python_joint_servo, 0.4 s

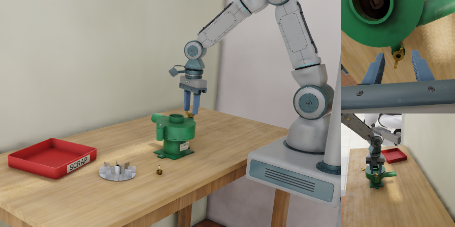R joints -3 20 14 116 -6 45 127, 482 107 152, 0 1 -100, 95 -31 -1, 44. Torso joints 485. Base. Camera -473 1437 574, 60 -76 -26, -77 -63 6
arm.servo_j([-0.044, 0.356, 0.237, 2.021, -0.107, 0.779, 2.225])
arm.gripper.move(0.044)
torso.move(0.485)
base.move(0.000, 0.000, 0.000)

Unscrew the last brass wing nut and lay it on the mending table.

arm.servo_j([-0.046, 0.373, 0.238, 2.036, -0.126, 0.745, 2.354])
base.move(0.000, 0.000, -0.001)
